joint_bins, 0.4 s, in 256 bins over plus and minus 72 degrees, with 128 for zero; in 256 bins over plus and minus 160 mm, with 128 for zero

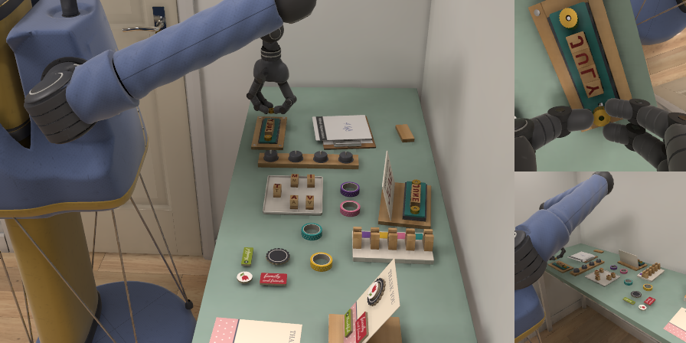R joints 113 -7 -103 105 -68 18 50, 530 280 47, -1 0 -100, -89 45 1, 11, tips 0 -19 158, 15 14 160, -15 14 160. Torso joints 524. Base. Camera 575 -1554 985, -5 84 -53, 100 3 -4

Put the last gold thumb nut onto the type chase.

126 127 127 128 128 125 129 0 128 128 128 128 128 128 128 128 128 128 128 128 128
